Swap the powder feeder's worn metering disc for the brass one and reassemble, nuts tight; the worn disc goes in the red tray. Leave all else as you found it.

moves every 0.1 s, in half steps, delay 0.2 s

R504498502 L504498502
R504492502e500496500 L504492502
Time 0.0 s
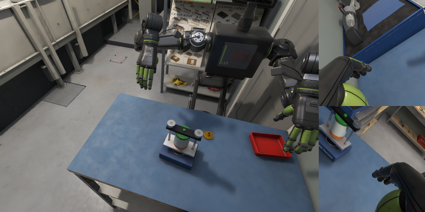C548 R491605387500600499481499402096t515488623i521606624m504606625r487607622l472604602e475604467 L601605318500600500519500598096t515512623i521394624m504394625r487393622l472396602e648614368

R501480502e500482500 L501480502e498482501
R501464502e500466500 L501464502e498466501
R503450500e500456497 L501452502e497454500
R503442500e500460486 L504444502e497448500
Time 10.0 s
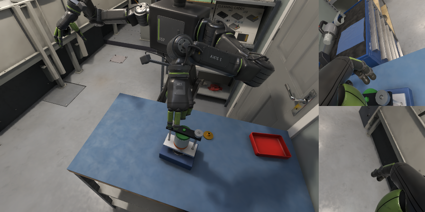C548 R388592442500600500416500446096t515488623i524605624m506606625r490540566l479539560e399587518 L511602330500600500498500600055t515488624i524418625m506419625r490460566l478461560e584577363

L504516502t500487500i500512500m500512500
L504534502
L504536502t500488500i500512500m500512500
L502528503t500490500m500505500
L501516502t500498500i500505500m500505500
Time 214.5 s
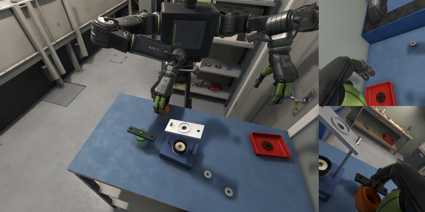C548 R504626359490596473453472416045t515516624i524576626m506576625r490542556l478542551e448562396 L596592352500600500479500598074t515498624i524409626m507409626r490460566l479461559e652552422

R495564506
R498558504
R498552504
R498536504
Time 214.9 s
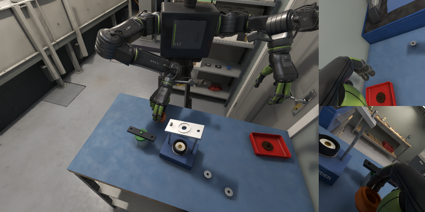C548 R502642361487594469459466415045t515516624i524576626m506576625r490542556l478542551e450571393 L596591352500600500479500598074t515498624i524409626m507409626r490460566l479461559e652552422

R498514501
hold
R500498503
hold
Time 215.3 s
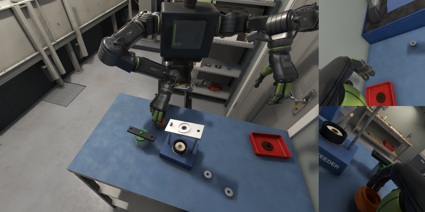C548 R502650361487594469459466415045t515516624i524576626m506576625r490542556l478542551e452577393 L596592352500600500479500598074t515498624i524409626m507409626r490460566l479461559e652552422

R500500503
R498502501
R498506501
R497508502
R500506503
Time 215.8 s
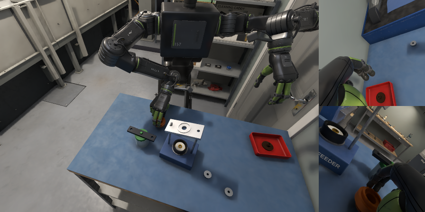C548 R502650361487594469459466415045t515516624i524576626m506576625r490542556l478542551e452578393 L596591352500600500479500598074t515498624i524409626m507409626r490460566l479461559e652552422

R500506503
R498506501
R498508501
hold
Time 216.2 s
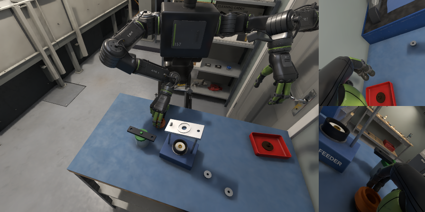C548 R502653361487594469459467415045t515516624i524576626m506576625r490542556l478542551e452579393 L596592352500600500479500598074t515498624i524409626m507409626r490460566l479461559e652552422

R498498501
R497498502
hold
hold
R500498503
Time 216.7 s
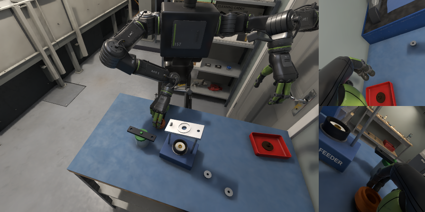C548 R502653361487594469459466415045t515516624i524576626m506576625r490542556l478542551e452580393 L596591352500600500479500598074t515498624i524409626m507409626r490460566l479461559e652552422

hold
Rt500506500r500501500
Rt500503500i500498500m500498500
Rt500499500i500501500m500501500r500499500
